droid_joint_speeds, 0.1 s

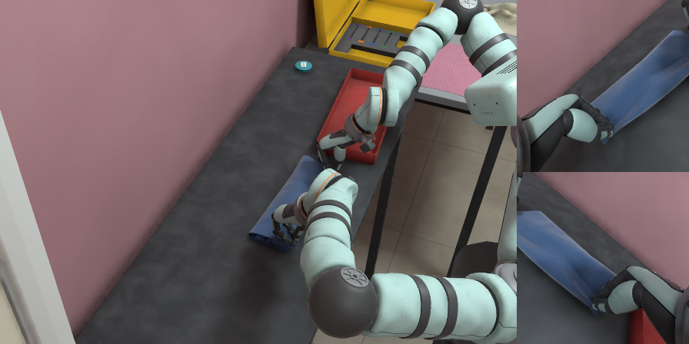R joints 131 66 -106 124 92 -69 117, 521 -102 29, -9 14 -99, 99 -4 -10, 0, tips 12 34 105, 18 40 105, 2 39 105. L joints 122 69 -96 123 92 -72 110, 528 107 30, -10 -14 -99, -99 3 10, 0, tips 13 -35 105, 19 -41 105, 3 -41 105. Torso joints 114. Base. Camera 256 923 978, 29 -68 -67, -92 -40 1

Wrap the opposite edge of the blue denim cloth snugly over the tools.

[0.00, 0.00, 0.00, 0.00, 0.00, 0.00, 0.00, 1.00, 0.000, 0.000, 0.000, 0.000, 0.000, 0.000, 0.000, 0.000, 0.000, 0.00, 0.00, 0.00, 0.00, 0.00, 0.00, 0.00, 1.00, 0.000, 0.000, 0.000, 0.000, 0.000, 0.000, 0.000, 0.000, 0.000, 0.000, 0.000, 0.000, 0.00]
